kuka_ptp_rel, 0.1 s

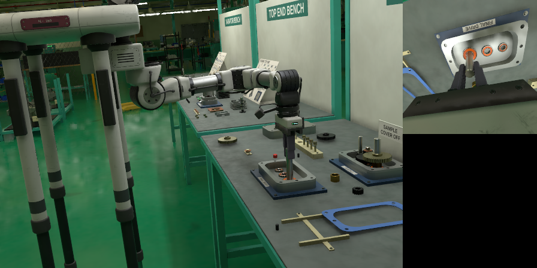R joints -16 92 87 103 88 93 92, 644 -295 926, 0 0 -100, 0 100 0, 20. Torso joints 637. Base. Camera 219 -1480 1309, 13 96 -23, 98 -15 -9

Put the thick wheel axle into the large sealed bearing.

PTP_REL {A1 -0.06, A2 -0.14, A3 0.19, A4 0.13, A5 0.18, A6 -0.16, A7 -0.06}
GRIP(0.2)
